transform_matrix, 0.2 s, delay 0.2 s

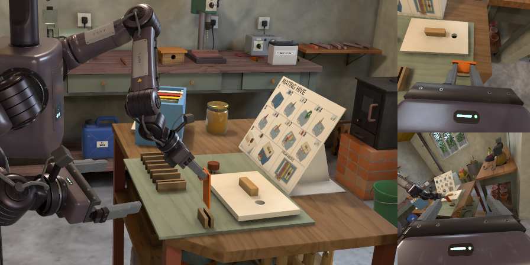R 322 -507 371, 76 63 -15, 56 -76 -34, 110. L 526 40 176, 69 16 -71, 22 -98 0, 28. Base. Camera 386 -1453 792, 8 95 -31, 100 -7 5
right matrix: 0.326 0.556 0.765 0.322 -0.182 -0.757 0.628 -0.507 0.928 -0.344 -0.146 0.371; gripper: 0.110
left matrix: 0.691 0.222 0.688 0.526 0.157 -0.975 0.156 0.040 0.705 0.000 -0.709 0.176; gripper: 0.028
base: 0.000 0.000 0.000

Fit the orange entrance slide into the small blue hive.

right matrix: 0.327 0.555 0.765 0.322 -0.181 -0.758 0.627 -0.508 0.928 -0.344 -0.147 0.371
left matrix: 0.692 0.221 0.687 0.526 0.156 -0.975 0.156 0.046 0.705 -0.001 -0.709 0.266; gripper: 0.001
